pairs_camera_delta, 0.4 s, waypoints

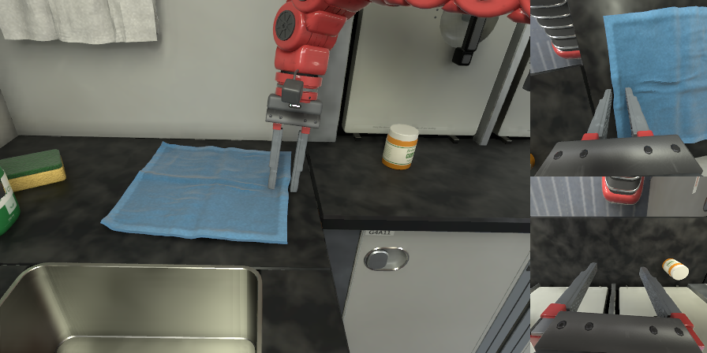R 449 -139 526, -3 85 52, -100 -7 6, 80. L 30 10 572, -12 94 31, -99 -14 3, 25. Camera 324, 3 -85 -53

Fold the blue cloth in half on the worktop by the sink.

R: position x=-1 y=+0 z=+1 | L: position x=-1 y=+2 z=+1 rotation rx=-0.2 ry=-0.1 rz=-0.5 grip=-8
